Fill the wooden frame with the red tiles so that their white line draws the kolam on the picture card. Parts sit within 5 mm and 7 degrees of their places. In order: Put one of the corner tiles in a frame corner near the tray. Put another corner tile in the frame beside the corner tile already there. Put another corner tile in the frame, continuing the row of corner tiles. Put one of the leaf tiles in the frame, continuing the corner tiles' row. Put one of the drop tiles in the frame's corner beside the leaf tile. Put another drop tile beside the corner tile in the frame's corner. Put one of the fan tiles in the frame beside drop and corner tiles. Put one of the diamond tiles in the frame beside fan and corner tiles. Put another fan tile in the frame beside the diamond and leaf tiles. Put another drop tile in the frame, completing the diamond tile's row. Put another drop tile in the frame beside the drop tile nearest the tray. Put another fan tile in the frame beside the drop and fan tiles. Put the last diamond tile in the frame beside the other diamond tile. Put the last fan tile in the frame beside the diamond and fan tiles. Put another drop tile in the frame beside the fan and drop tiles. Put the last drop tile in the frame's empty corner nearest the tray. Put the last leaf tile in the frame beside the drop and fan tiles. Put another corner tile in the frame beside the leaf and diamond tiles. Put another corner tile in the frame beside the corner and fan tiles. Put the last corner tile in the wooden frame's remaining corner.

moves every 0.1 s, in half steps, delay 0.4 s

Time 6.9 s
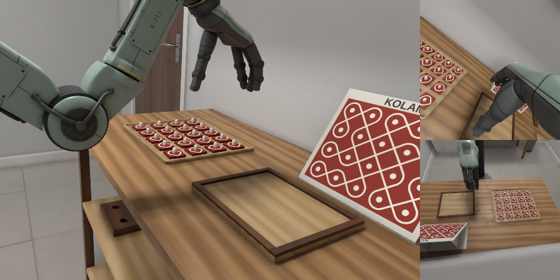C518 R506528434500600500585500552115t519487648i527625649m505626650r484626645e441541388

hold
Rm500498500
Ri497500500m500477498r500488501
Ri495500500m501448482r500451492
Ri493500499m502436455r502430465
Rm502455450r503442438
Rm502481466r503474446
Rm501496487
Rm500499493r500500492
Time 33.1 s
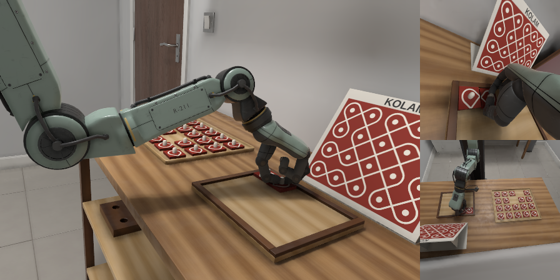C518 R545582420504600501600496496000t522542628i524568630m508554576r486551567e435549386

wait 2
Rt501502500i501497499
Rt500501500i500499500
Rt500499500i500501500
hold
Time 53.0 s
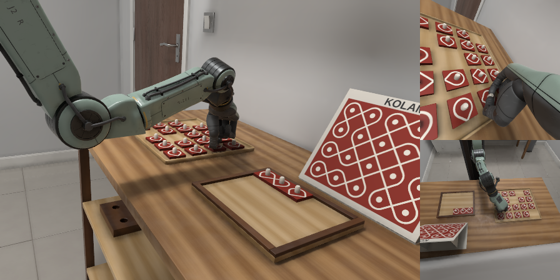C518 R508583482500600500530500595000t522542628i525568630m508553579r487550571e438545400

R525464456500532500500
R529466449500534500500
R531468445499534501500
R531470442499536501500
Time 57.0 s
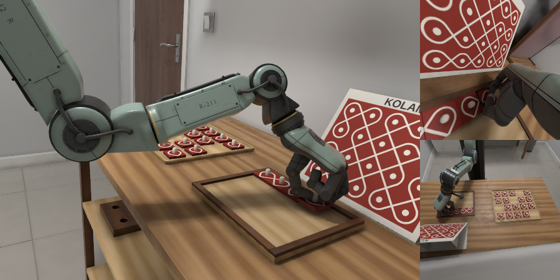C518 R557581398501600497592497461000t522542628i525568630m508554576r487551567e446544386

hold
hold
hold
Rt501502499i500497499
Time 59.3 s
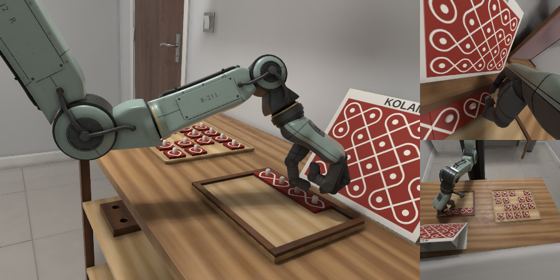C518 R556576402501600497593498464005t522538628i524574630m508551583r487550573e446544387

R455494596503464503500
R456496597503464503500
R457498599504464502500
R459498597503464500500
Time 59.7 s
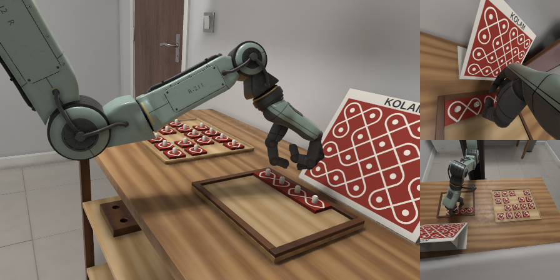C518 R547571420501600498599498487006t522538628i524574631m508552589r487549579e442545390

R457500596501466501500
R457500599501466501500
R457500599501466501500
R459500597501466501500
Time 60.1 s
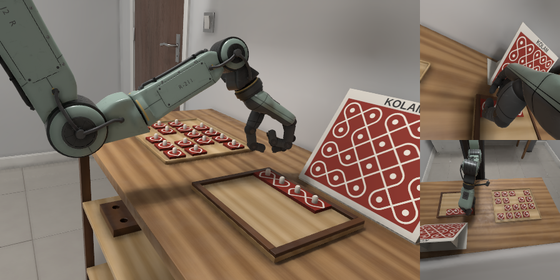C518 R537570442500600500599500514006t522538628i524574631m508553589r487549579e439546394

R460500599503466500500
R460500599503464500500
R459500597503464500500
R459500597501466501500
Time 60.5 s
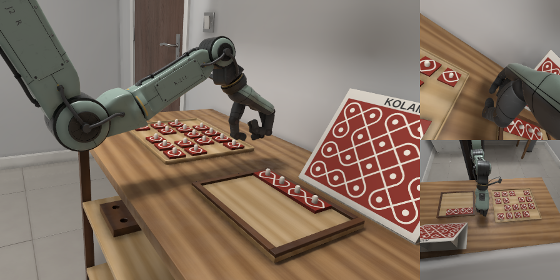C518 R528570463500600499592500540006t522538628i524574631m508553589r487549579e438545400

R460500599500466500500
R460500599501464499500
R459502597503464500500
R459504597503464500500
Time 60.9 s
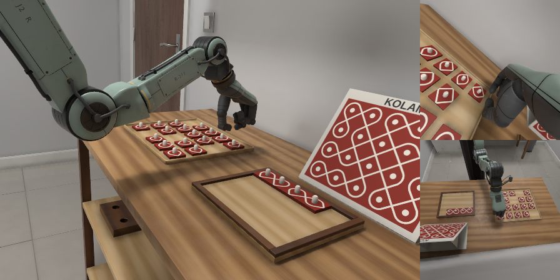C518 R519570485500600500578500563006t522538628i524574631m508553589r487549579e439542407

R457506596503464500500
R456510594501464501500
R462516586501468501500
R470520571503474500500
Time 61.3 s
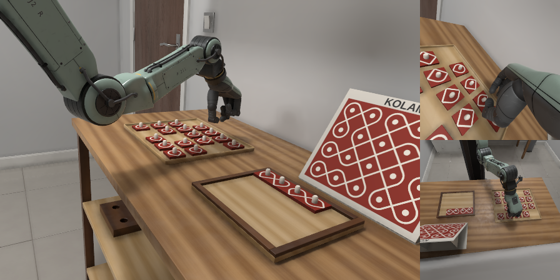C518 R509570506500600499558501581006t522538628i524574631m508553589r487549579e441537417

R478522550503480500500
R487522528503488500500
R494518511
R498512504503498500500
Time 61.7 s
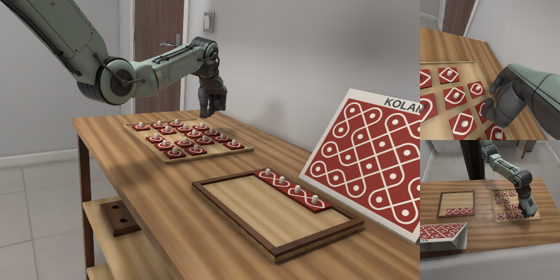C518 R500573527500600499535501594006t522538628i524574631m508553589r487549579e444528429

hold
hold
R501500499
hold
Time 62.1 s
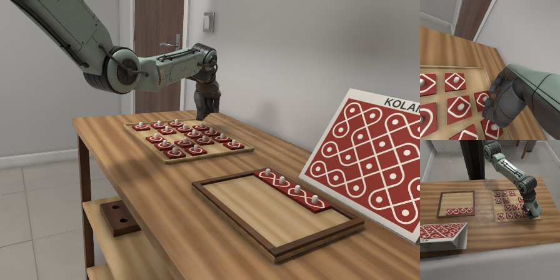C518 R496577534500600499525501597006t522538628i524574631m508553589r487549579e445524433

hold
hold
R500508500
R500518500
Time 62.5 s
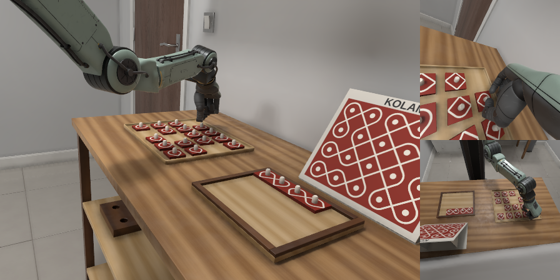C518 R497578535500600500524500597006t522538628i524574631m508553589r487549579e445524433

R500522500
R501520499
R501514499
R500510500
hold
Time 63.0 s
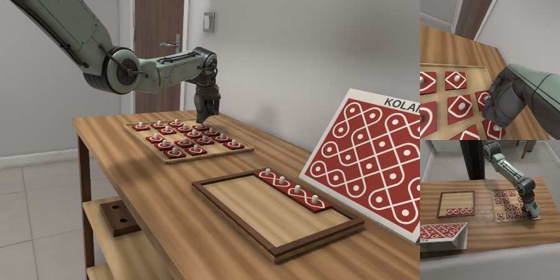C518 R497580535500600500524500597006t522538628i524574631m508553589r487549579e445525433

hold
Rt500501501i500498500
Rt500504501i500495500
Rt500504500
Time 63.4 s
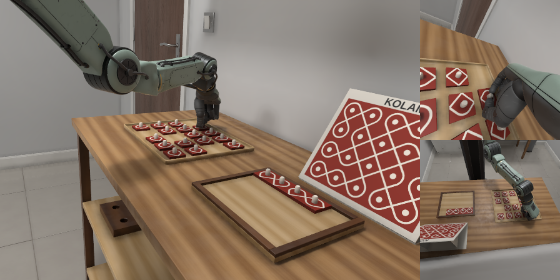C518 R497584534500600500524500597006t522538628i524574631m508553589r487549579e445524433

Rt500504500i501495500
Rt500500499i500499499
Rt500502498i500497498m500500499r500500499
Rt501504497i501496497m500499496r500500496
Rt501505498i501495498
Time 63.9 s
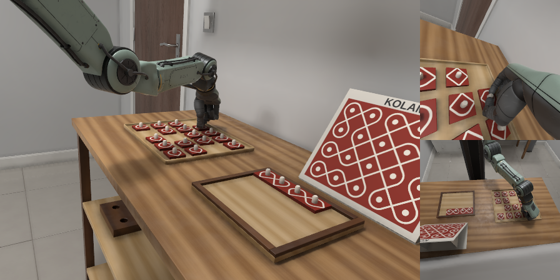C518 R497584535500600500524500597001t522541629i524570631m508553589r487549579e445525433

Rt501505498i501495498m500500496r500500496
Rm500500496r500500497
Rt501505498i501495498m500500496r500500497
Rm500500496r500501497
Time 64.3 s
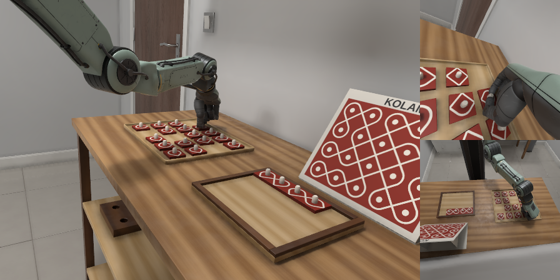C518 R497584535500600500524500597000t522542628i525569630m508552587r487549577e445525433

hold
Rm500500496r500501497
R499492499
R500484497m500501497r500501497
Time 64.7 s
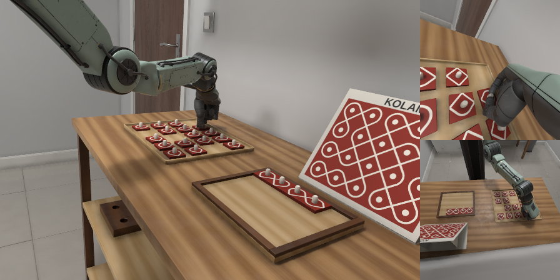C518 R497584535500600500524500597000t522542628i525568630m508552582r487549573e445525433

R503472492500504500500
R509462483500508500500
R517456463499512499500
R525456442497518500500
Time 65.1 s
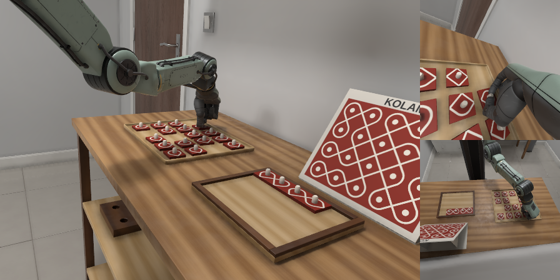C518 R497583534500600500524500597000t522542628i525568630m508552577r487550570e445525433

R535460425499526501500
R539464413499530501500
R543470404499532501500
R544476403499532501500
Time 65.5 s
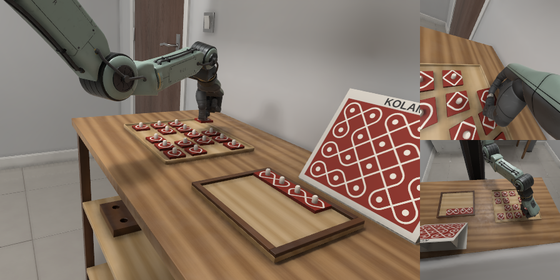C518 R499574528501600500531499595000t522542628i525568630m508553576r487551568e444528430

R543484401499532501500
R543488401497532500500
R544492400497530500500
R544494400497530500500
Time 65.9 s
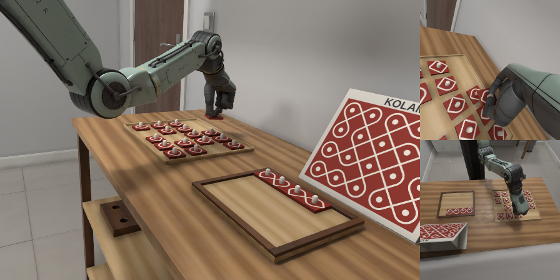C518 R508566509500600501552499585000t522542628i525568630m508553576r487551568e443535420

R544498400497530500500
R544498400499530501500
R544500400499530501500
R544502400497530500500
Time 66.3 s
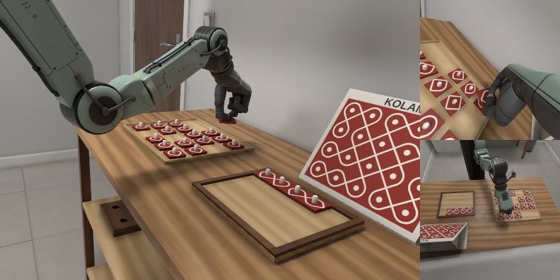C518 R517564487500600501571499571000t522542628i525568630m508553576r487551568e441540410

R544504400497530500500
R543504401499530499500
R543506401499528499500
R544506400499528501500
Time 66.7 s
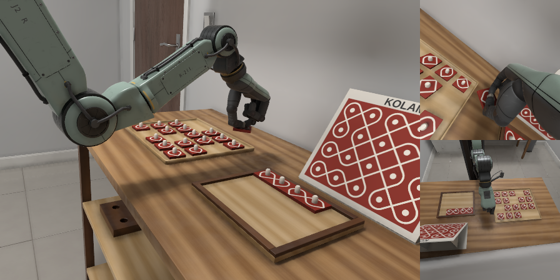C518 R527563465500600501585500553000t522542628i525568630m508553576r487551568e441543401

R545506402499530501500
R544508403497530500500
R543510404499530499500
R544510403499530499500
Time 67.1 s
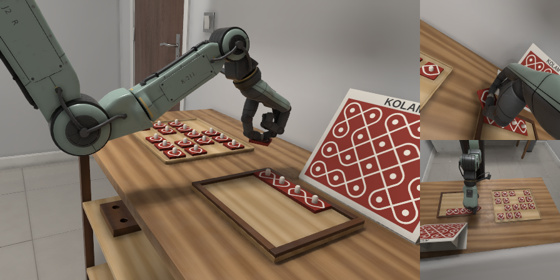C518 R536564443500600501594500533000t522542628i525568630m508553576r487551568e441545394

R544512403497530500500
R544512403497530500500
R544516403499530499500
R544518406499530499500
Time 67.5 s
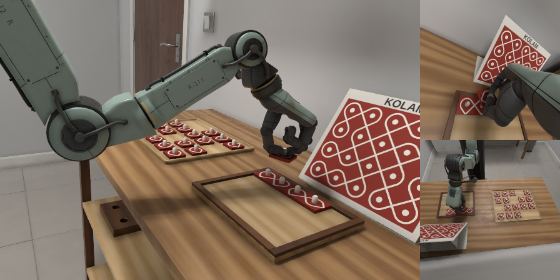C518 R546566422500600501599500510000t522542628i525568630m508553576r487551568e443545389

R536522421499526499500
R530522438499522499500
R519522458499514499500
R511518479499508499500
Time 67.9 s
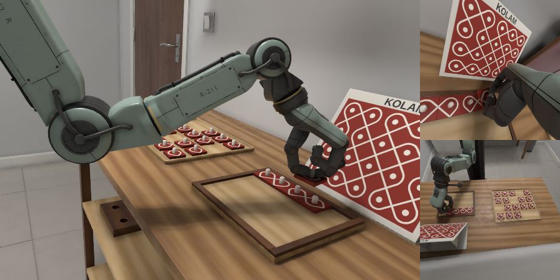C518 R556570400499600501599501487000t522542628i525568630m508553576r487551568e447544384

R503514492
R500506497
R500502500
hold
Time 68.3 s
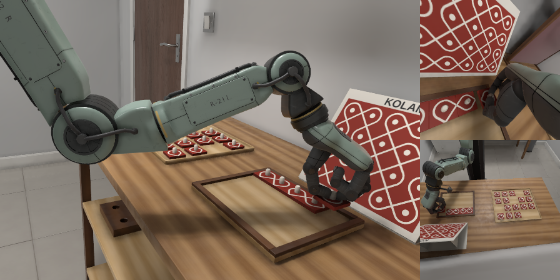C518 R562574388500600501596501474000t522542628i525568630m508553576r487551568e450543380

hold
R500500500
hold
hold
R504510504493502493500
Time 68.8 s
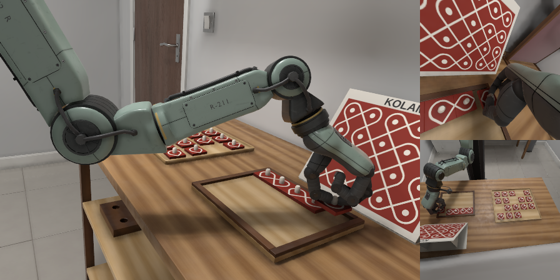C518 R562576387500600500596500473000t522542628i525568630m508553576r487551568e450543380

R507520507488502487500
R505522506491502490500
R503516503495500494500
R499510501
R497506503500500500500
R500506503504500502500
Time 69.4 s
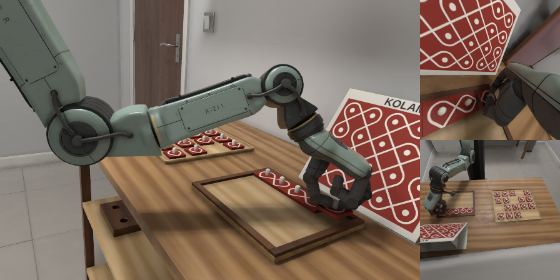C518 R563578388506600495596493472000t522542628i525568630m508553576r487551568e448544381

R501506501507500505500t502505499m500501499r500501499
R506506500
R507506502503500503500
hold
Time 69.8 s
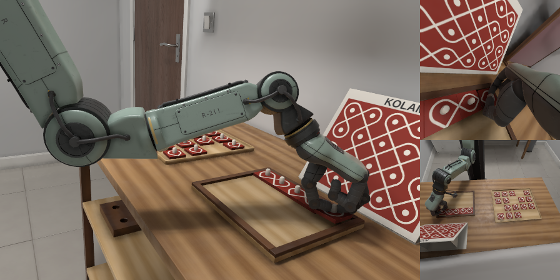C518 R563581388507600494596492472000t522542628i525568630m508553576r487551568e446545382

R501500501
hold
hold
Rt500502499i500497498
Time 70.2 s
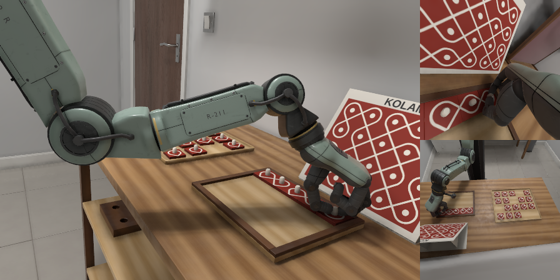C518 R564582389504600497596495471000t523542628i525568630m508554576r487552567e448544381

Rt501500500i500499500
Rt500499500i500501500
hold
Rt500499500i500501500
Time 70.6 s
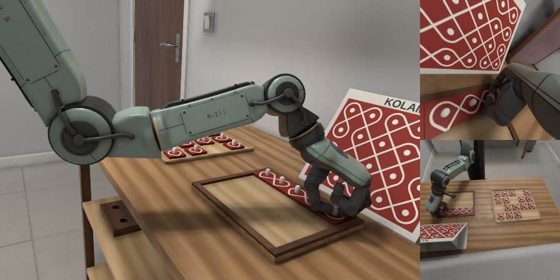C518 R564582389504600497596495472000t523542628i525568630m508554575r487552567e448544381

Rt500499500i500501500
Rt501497500i500504500
Rt501496500
Ri500502500
Rt500499500
R500496500
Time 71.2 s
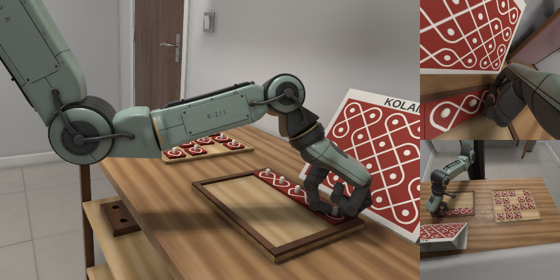C518 R564582389504600497596495472003t523540629i525570631m508554575r487552567e448544381

R500490500
R497478503t499501500i499501500m500499504r500498504
R494468505501500501500m500498508r500497507
R484464520t499501500m500498509r500497509
